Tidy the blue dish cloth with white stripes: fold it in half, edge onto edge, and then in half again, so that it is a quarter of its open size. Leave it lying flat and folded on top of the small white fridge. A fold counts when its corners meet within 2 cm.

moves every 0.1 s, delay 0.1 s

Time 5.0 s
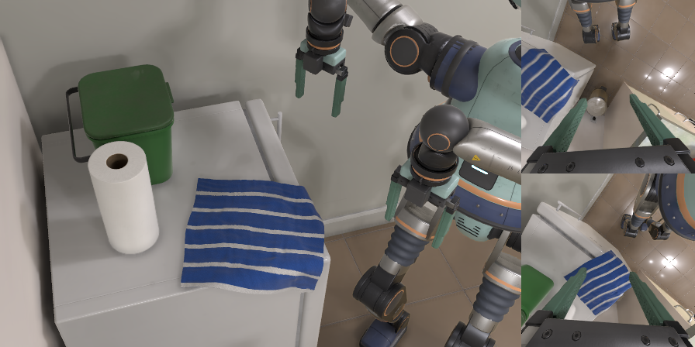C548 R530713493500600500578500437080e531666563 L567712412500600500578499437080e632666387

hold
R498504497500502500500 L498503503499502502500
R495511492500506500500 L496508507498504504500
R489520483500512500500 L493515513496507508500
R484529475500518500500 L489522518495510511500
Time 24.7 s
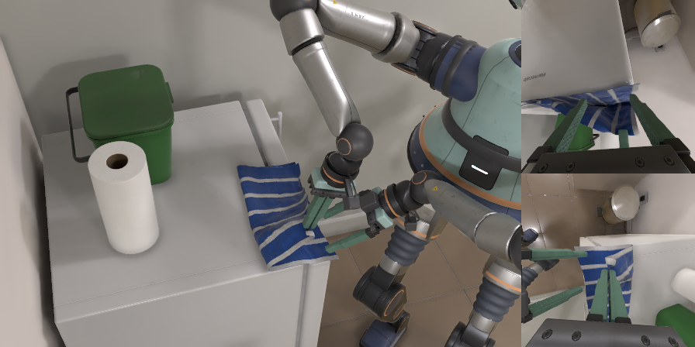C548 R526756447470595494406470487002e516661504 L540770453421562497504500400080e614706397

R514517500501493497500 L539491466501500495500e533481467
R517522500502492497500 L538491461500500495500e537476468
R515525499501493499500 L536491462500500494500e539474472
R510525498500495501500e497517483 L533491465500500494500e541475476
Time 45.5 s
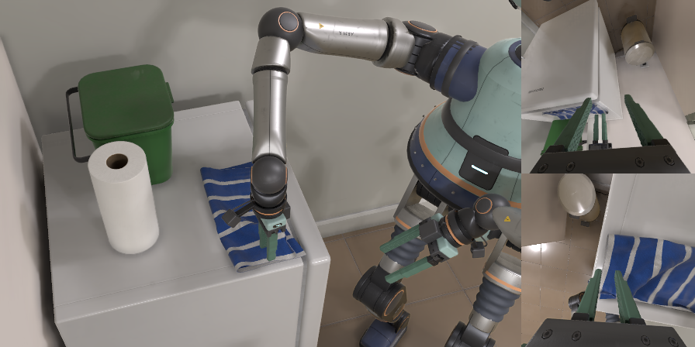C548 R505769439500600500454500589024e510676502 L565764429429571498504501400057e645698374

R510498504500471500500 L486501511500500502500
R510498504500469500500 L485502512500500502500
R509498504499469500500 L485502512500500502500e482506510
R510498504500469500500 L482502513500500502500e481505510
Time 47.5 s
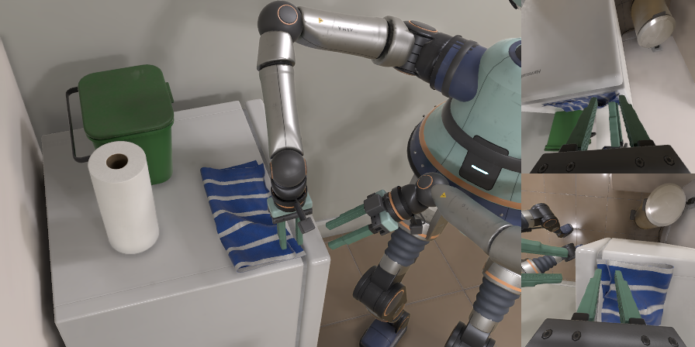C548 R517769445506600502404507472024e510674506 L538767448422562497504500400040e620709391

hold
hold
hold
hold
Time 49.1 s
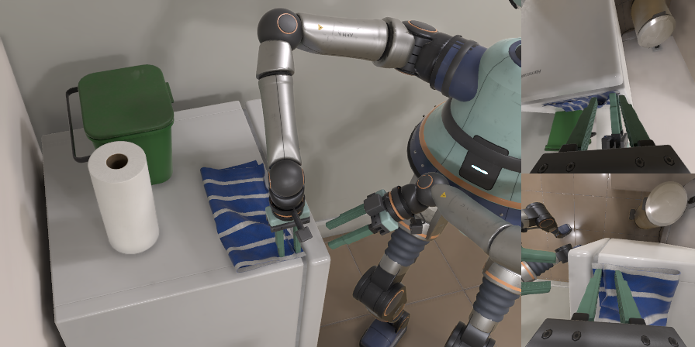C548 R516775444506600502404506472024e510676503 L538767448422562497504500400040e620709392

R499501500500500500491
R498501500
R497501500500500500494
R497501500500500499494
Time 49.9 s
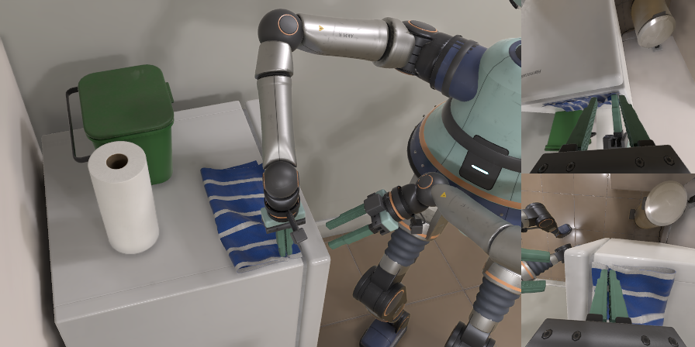C548 R514775443507600502404507472003e510676502 L538767448422562497504500400040e620709392

R498502500
hold
hold
hold
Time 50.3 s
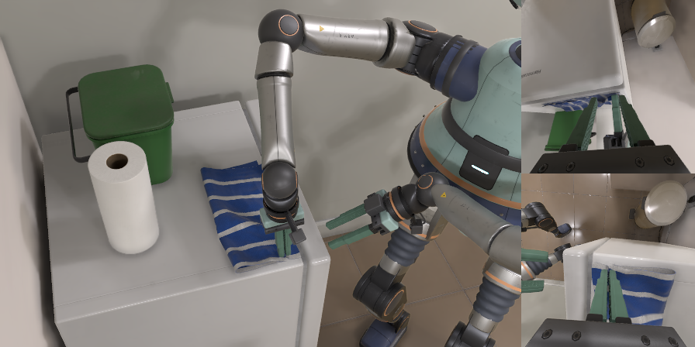C548 R514775443507600502404507472003e510676501 L538767448422562497504500400040e620709392

R499499500500500500509
R499497500499500501500e502494500
R500496500498500504500
R502496500498500507500
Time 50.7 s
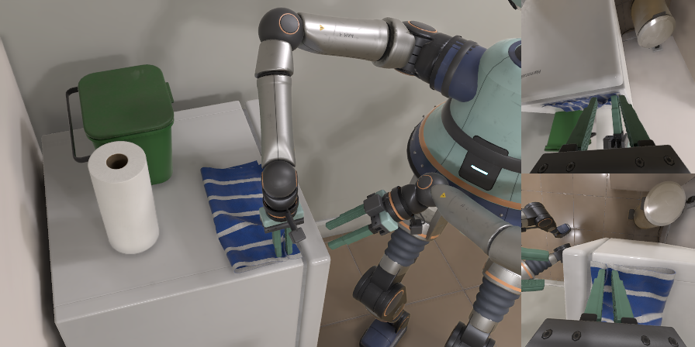C548 R513774443505600501404506472012e510675501 L538767448422562497504500400040e620709392

hold
R500499500
hold
R500500500500500500488
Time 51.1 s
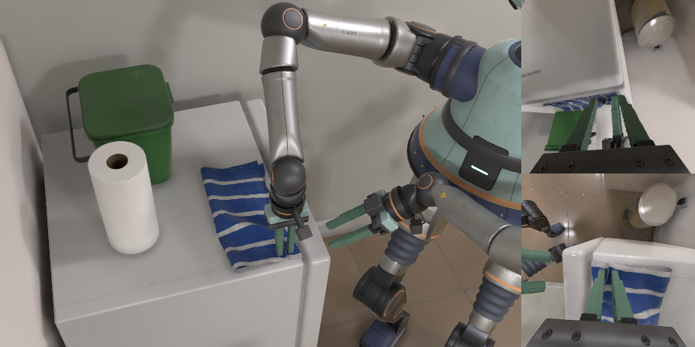C548 R514774443500600500404500472012e512672501 L538767448422562497504500400040e620709392

hold
hold
hold
hold
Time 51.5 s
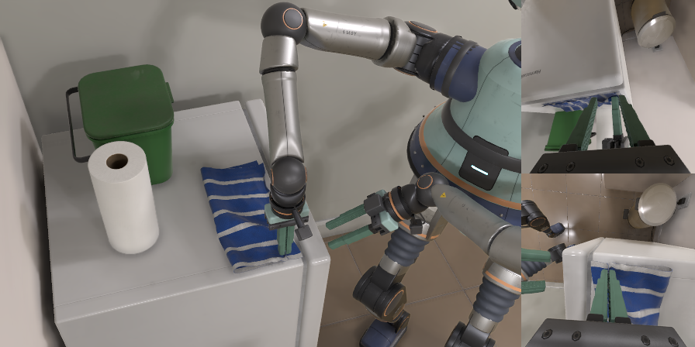C548 R514774443500600500404500472002e512672501 L538767448422562497504500400040e620709391

hold
hold
hold
hold
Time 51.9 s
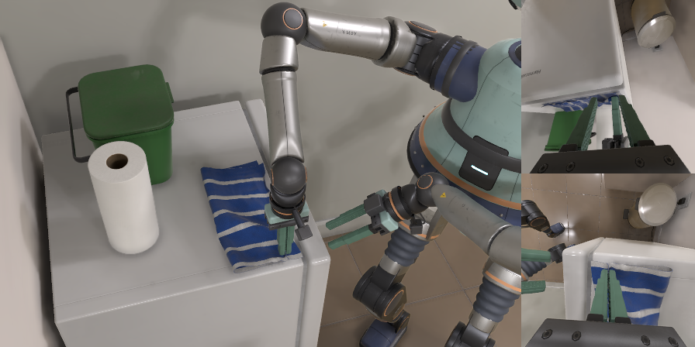C548 R514774443500600500404500472002e512672501 L538767448422562497504500400040e620709391

hold
hold
hold
R498492501499500501500
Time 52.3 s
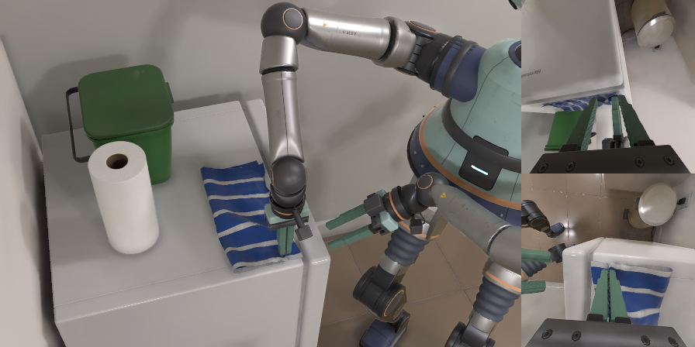C548 R514774443500600500404500472002e512672501 L538767448422562497504500400040e620709391

R497483502499500502500
R495476503499500504500
R493471503499500505500 L498500500
R490467504499500506500 L492501500
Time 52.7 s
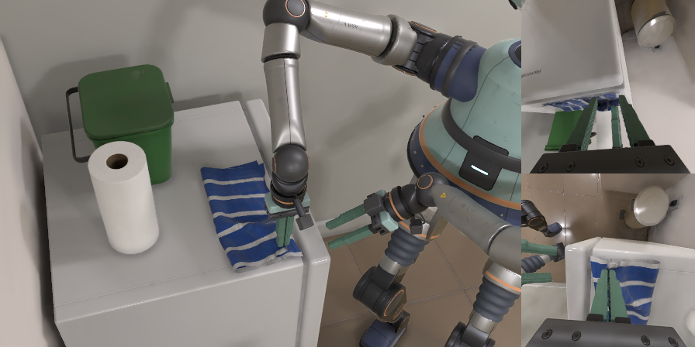C548 R513767444497600498404496472002e512668504 L538767448422562497504500400040e620709391

R490466505499500506500 L485502501
R492471505499500505500 L475503501
R494480504499500504500 L467505500
R496490501 L464505500e485500518
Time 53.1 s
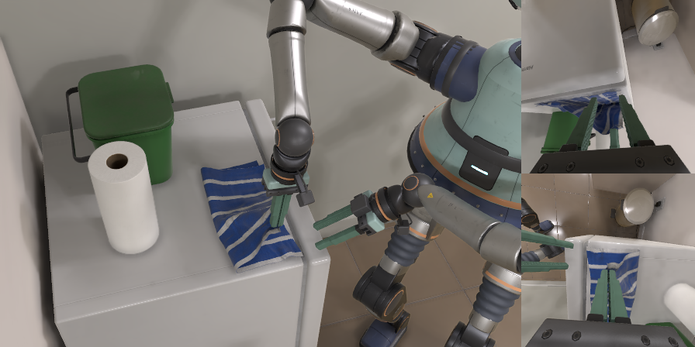C548 R509752446488599496405487472002e515661511 L530768448422562497504500400040e617710394

R499497500e499501502 L467505500e485499518
L475508500
L483510500
L491509500
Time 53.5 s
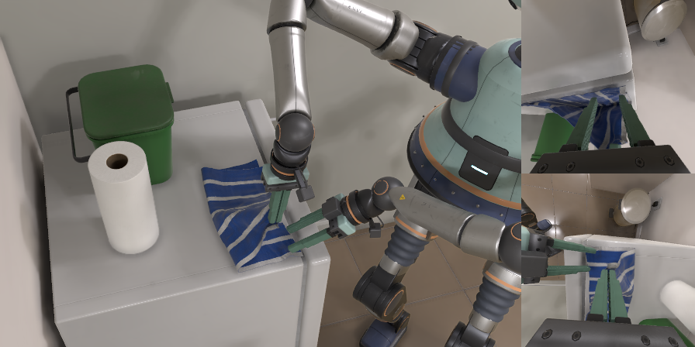C548 R508750446487599496405486472002e515660513 L517771448422562497505500400040e611710402

L497508500
L500507500
L500505500
L500503500
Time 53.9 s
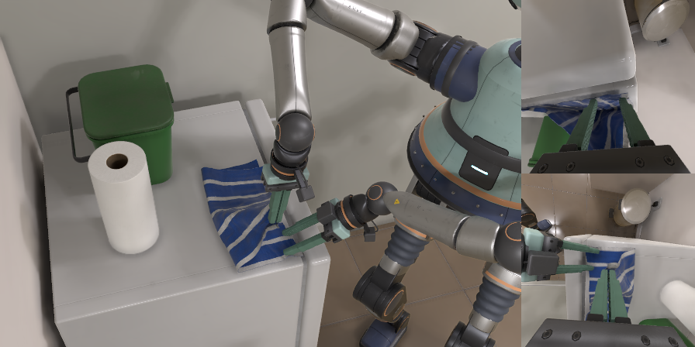C548 R508750446487599496405486472002e515660513 L515774448422562497504500400040e611713404

R501500500
R507499502500500501500
R513497504
R516499505499500502500
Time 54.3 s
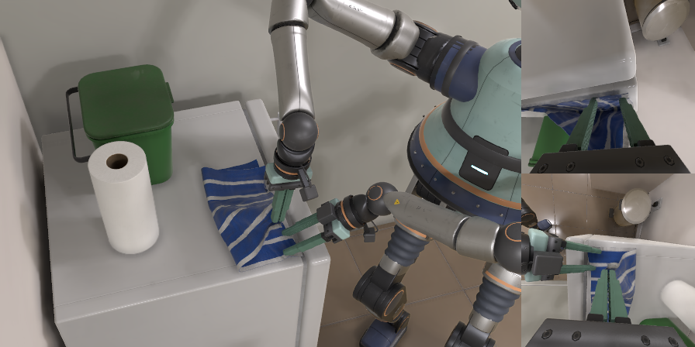C548 R509750447486599496405486472002e515660513 L515774448421562497504500400040e611714404

R517503505
R515508504e497505500
R511511502500500501500e494510499
R506512500e495509497
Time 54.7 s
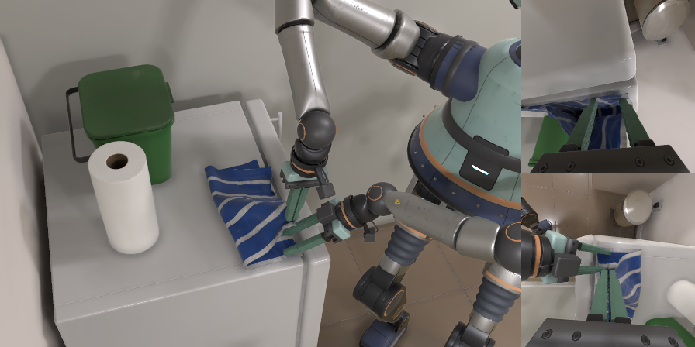C548 R517752449484599495405483472002e516659514 L515774448421562497504500400040e611714404

R503511499
R501507499
hold
hold
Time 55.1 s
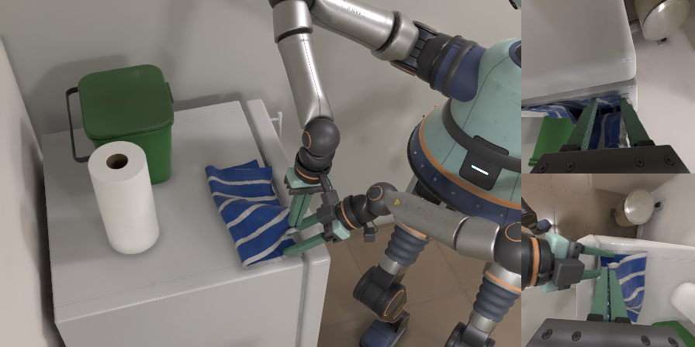C548 R518756448483598495406483472002e514661512 L515774448421562497504500400040e611714404

R500500500
R500500499
R500501496500500498500
R501501492501500496500
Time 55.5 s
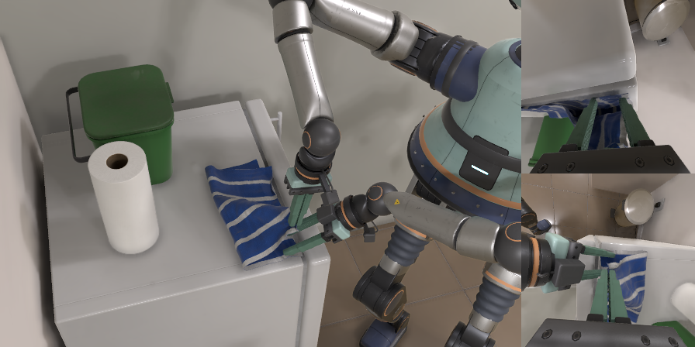C548 R518756448483598495406483472002e514661512 L515774448421562497504500400040e611714404

R502501490501500496500
R502501491501500496510
R501500495
hold
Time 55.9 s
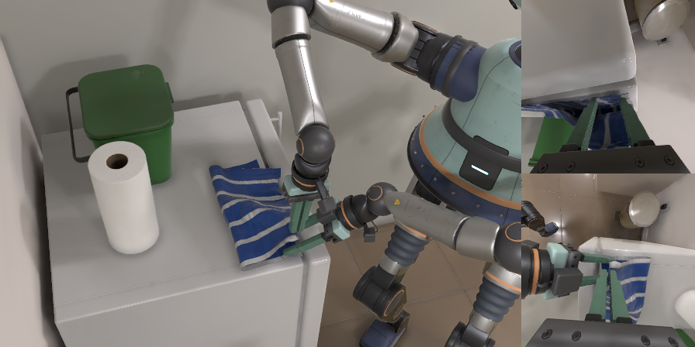C548 R519756445489599497405489472005e514663509 L515774448421562497504500400040e611714404

hold
R499500500500500500510
R499499500
R499498500
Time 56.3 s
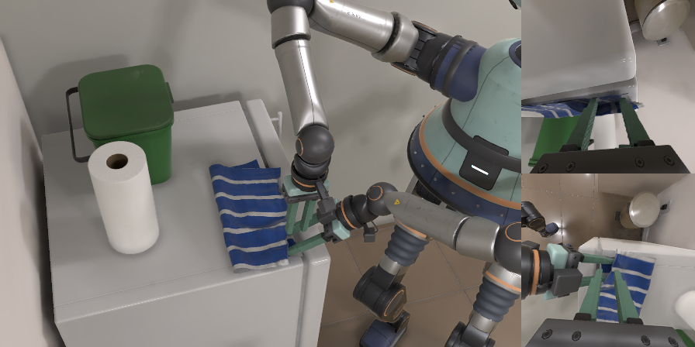C548 R519756444490599497405489472022e514663508 L515774448421562497504500400040e611714404

R496493501501501497500
R491489501502502495540
R488491502501507495540
R488496502501512497540
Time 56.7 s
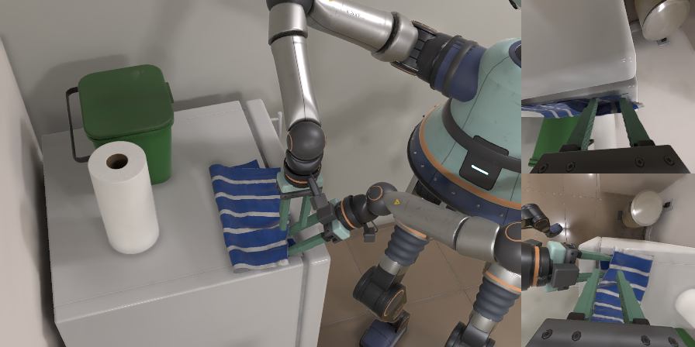C548 R517753445494600498404494473031e514663510 L515774448421562497504500400040e611714404

R488500502501516498540
R489503502500517499500
R489504503500517499500
R490503503500517499500
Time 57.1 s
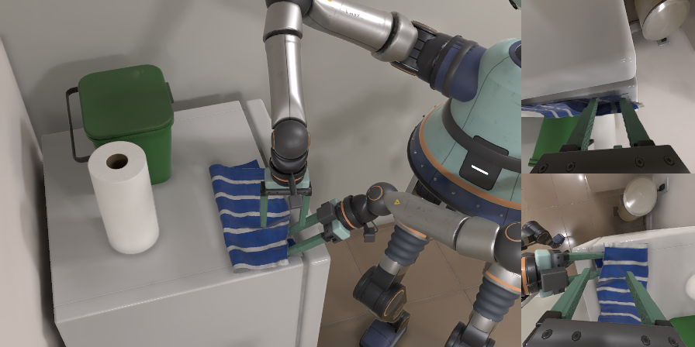C548 R512753446497600500400497494067e513664511 L515774448421562497504500400040e611714404

R490503502500518499500
R489503502500517500500
R489503503500517500500
R490503502500518499500e498504502
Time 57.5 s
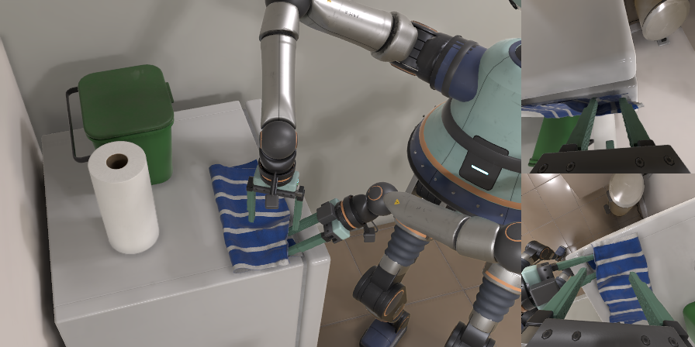C548 R508754447498600500402499521080e513664511 L515774448421562497504500400040e611714404

R489503502500518499500
R490504503500517499500
R492505502500517500500
R493506502500517500500
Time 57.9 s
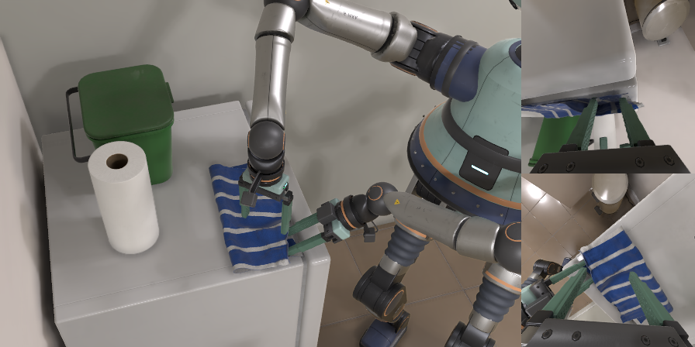C548 R503756448500600500413500549080e513665512 L515774448421562497504500400040e611714404

R494506501500517500500
R495506502500517500500
R495505502500517500500
R494505502500517500500
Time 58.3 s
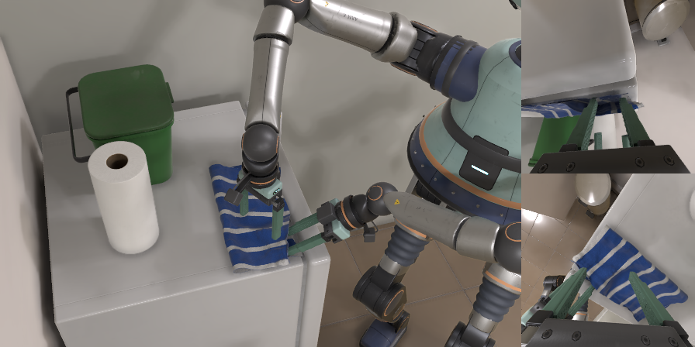C548 R500758449500600500429500570080e513665511 L515774448421562497504500400040e611714404

R494506502500517500500
R495507502500518500500
R495506502500518500500
R495506501500517500500e499503498
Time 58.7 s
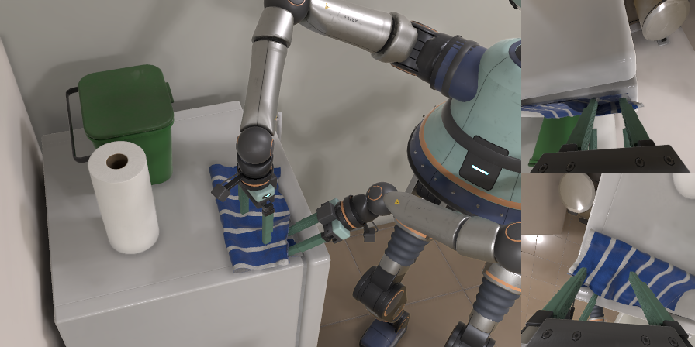C548 R498761450500600500450500587080e513665510 L515774448421562497504500400040e611714404

R495508502501516500500e498504498
R495511502501514500500
R497515501500509500500
R499517500
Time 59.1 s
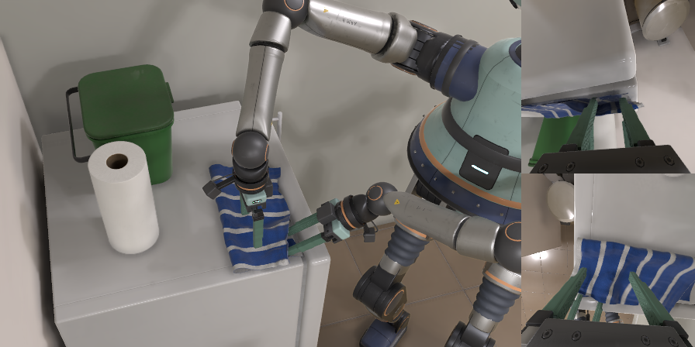C548 R496764450500600500471500596080e512667509 L515774448421562497504500400040e611713404

R500511500
hold
R500500500
hold
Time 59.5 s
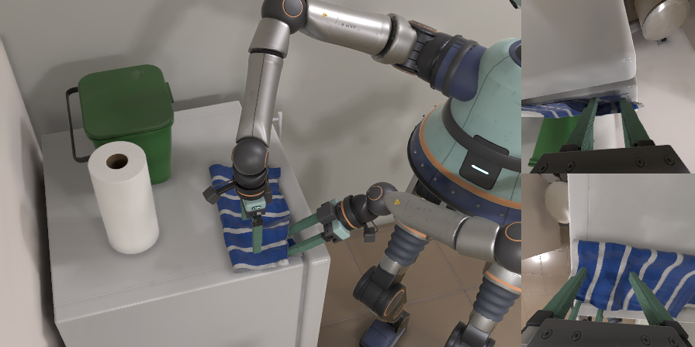C548 R496768450500600500472500596080e512669507 L515774448421562497504500400040e611714404

R500500501500500500460
R502499507500500500460
R504497515500500500460
R507494525500501500460
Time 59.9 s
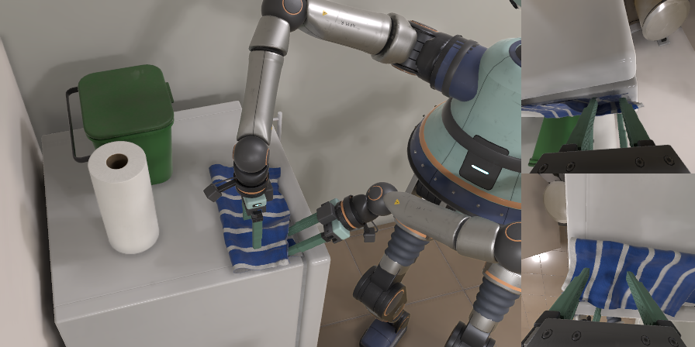C548 R496768452500600500472500596069e512668508 L515774448421562497504500400040e611714404

R510494535500502500464
R512496541500504500500
R513499544500507500500
R513500544500509499500e508503548
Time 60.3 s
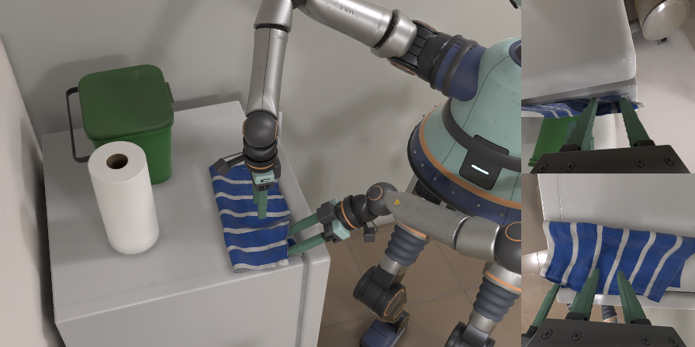C548 R500766466499600500475500597033e513665522 L515774448421562497504500400040e611714404

R513500544500509499500
R513501545501509500500
R513501543501508500500
R512504539501507499500
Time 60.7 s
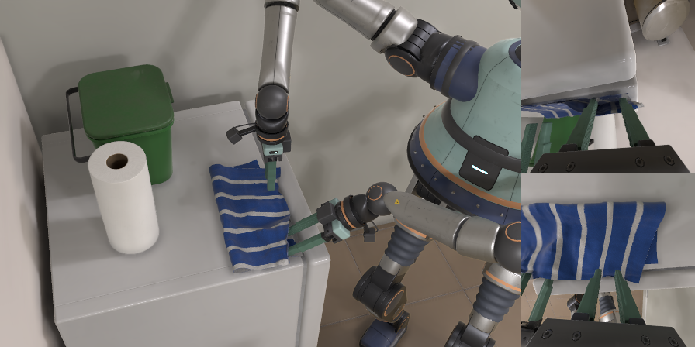C548 R506766488500600499490501599024e518667544 L515774448421562497504500400040e611714404

R509507533501505499500
R505510524501503500500
R503510515
R501507508
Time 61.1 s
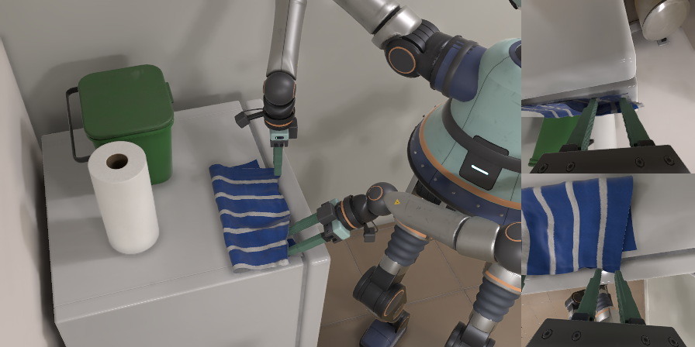C548 R510770501500600500497500600024e524664553 L515774448421562497504500400040e611714404

hold
hold
hold
hold
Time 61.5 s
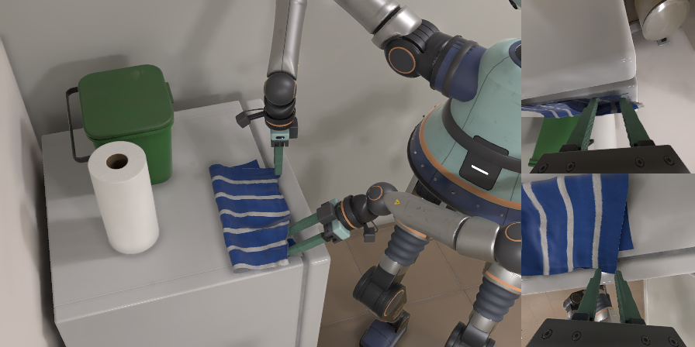C548 R510771502500600500496500600024e524664553 L515774448421562497504500400040e611714404

R500501500
R498505504500501500500
R496510507500502500500
R497512506500502500500
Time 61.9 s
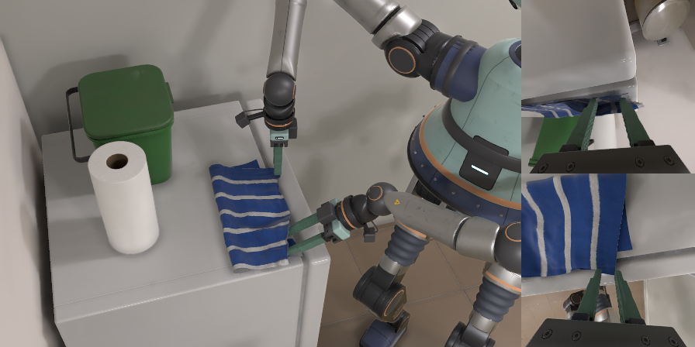C548 R509772503500600500498500600024e524664553 L515774448421562497504500400040e611714404

R499511502
R499508500
R499506500
R500504500
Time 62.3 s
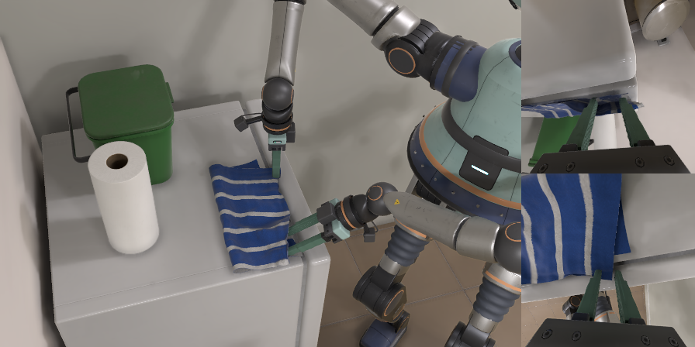C548 R509776504500600500499500600024e523667554 L515774448421562497504500400040e611714404

R500503500
hold
R500503500500500500494
hold
